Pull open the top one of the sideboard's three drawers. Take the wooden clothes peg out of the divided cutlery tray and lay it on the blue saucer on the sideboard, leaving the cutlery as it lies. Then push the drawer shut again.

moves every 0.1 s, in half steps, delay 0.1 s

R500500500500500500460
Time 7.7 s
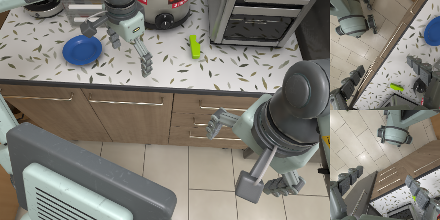C564 R535599273500600500432500574116e544565192 L479619345500600500432500574116e398578328

R504506503502502500460
R511514508502504502460
R521528518503506507500
R533542529506508509460
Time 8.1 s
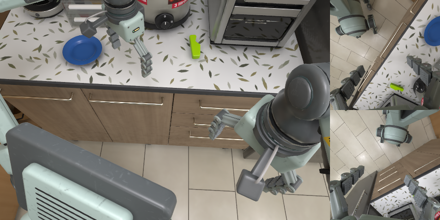C564 R537601274499600501434498575107e545565192 L479619345500600500432500574116e398578328

R544556539510512510460e534524502
R552568546514516513460e538528503
R558574549514518515460e544534506
R559578552514518515467e545538508
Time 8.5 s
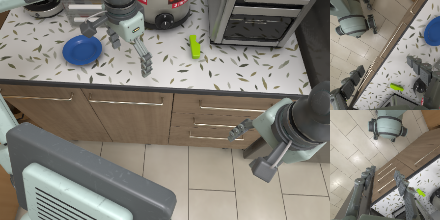C564 R547614283490599510443486581051e552570194 L479619345500600500432500574116e398578328

R559576552515518515500e545540510
R559576552515518515500e543542512
R561576552514520515500e540544514
R559576552514518515500e540546516
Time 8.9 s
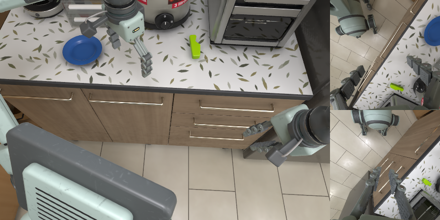C564 R560631294480596522457472586025e562579196 L479619345500600500432500574116e398578328

R559576552516518513500e539548518
R559578554516520513500e537552517
R557576555517522515500e535554521
R552578559519522518500e533558520
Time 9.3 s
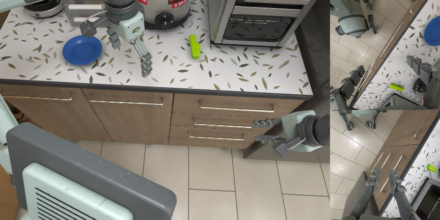C564 R573648306474590535474459587025e571590201 L479619345500600500432500574116e398578328

R545578561517520517500e529558528
R537578566514518515500
R519574573512516512500
R495570580514516511500
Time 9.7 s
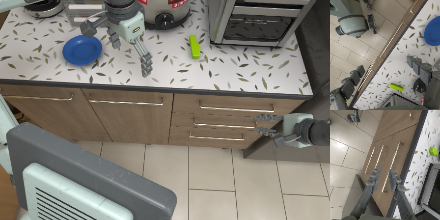C564 R582666320468582548492447585025e577603208 L479619345500600500432500574116e398578328

R481564578513514508500
R479556567507510505500
R480548555504506503500
R481540545e492522543
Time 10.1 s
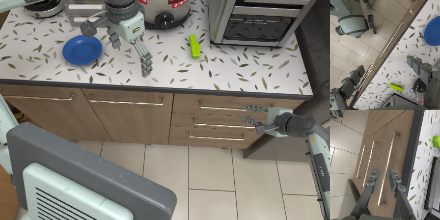C564 R579680336468577556503442581025e578614219 L479619345500600500432500574116e398578328

R484534534502500500500e491516535
R487526524502500500475
R493516515
R494508509
